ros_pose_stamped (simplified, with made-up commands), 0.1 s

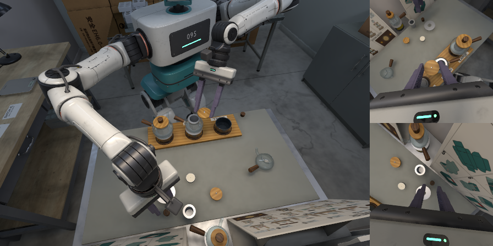R 549 -431 110, 8 1 -100, 5 -100 0, 37. L 392 -139 176, 20 -43 -88, -91 -41 0, 50. Base. Camera 692 -431 648, -51 34 -79, 61 79 -4
right_pose: {position: {x: 0.5491, y: -0.4315, z: 0.1097}, orientation: {x: -0.999, y: -0.026, z: -0.039, w: 0.003}}
right_gripper: {position: 0.0373}
left_pose: {position: {x: 0.3924, y: -0.1387, z: 0.1758}, orientation: {x: 0.813, y: -0.529, z: 0.206, w: 0.131}}
left_gripper: {position: 0.0503}
base: {forward: 0.0000, left: 0.0000, turn_left: 0.000}

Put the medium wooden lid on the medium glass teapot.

right_pose: {position: {x: 0.5522, y: -0.4355, z: 0.0722}, orientation: {x: -1.000, y: -0.018, z: -0.010, w: 0.000}}
left_pose: {position: {x: 0.3622, y: -0.1417, z: 0.1694}, orientation: {x: 0.806, y: -0.541, z: 0.199, w: 0.135}}
left_gripper: {position: 0.0474}
